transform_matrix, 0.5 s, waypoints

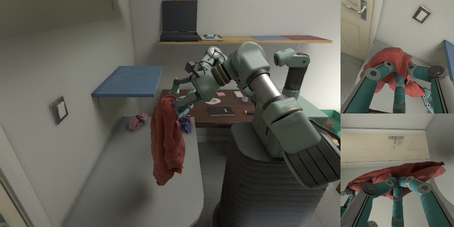R 538 32 1101, 55 82 -16, -49 16 -86, 2, tips 0 -7 147, 8 6 148, -7 6 148. L 518 258 1278, 81 -7 -58, 45 -54 71, 6, tips 0 17 143, 8 2 147, -7 3 147. Base. Camera 496 806 1543, 5 -88 -48, -100 -5 -2
right matrix: 0.672 -0.491 0.554 0.538 -0.554 0.162 0.816 0.032 -0.491 -0.856 -0.163 1.101; gripper: 0.002; thumb: 0.000 -0.007 0.147; index: 0.008 0.006 0.148; middle: -0.007 0.006 0.148
left matrix: 0.368 0.453 0.812 0.518 0.835 -0.544 -0.075 0.258 0.408 0.706 -0.579 1.278; gripper: 0.006; thumb: 0.000 0.017 0.143; index: 0.008 0.002 0.147; middle: -0.007 0.003 0.147
base: 0.000 0.000 0.000

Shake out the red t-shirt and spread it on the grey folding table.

right matrix: 0.819 -0.235 0.524 0.531 -0.553 -0.079 0.829 0.012 -0.154 -0.969 -0.195 1.161; gripper: 0.034; thumb: 0.000 0.019 0.129; index: -0.024 -0.014 0.120; middle: 0.024 -0.013 0.120
left matrix: 0.531 0.324 0.783 0.507 0.740 -0.627 -0.243 0.286 0.412 0.709 -0.572 1.252; gripper: 0.026; thumb: 0.000 0.002 0.135; index: -0.027 0.015 0.119; middle: 0.027 0.015 0.119
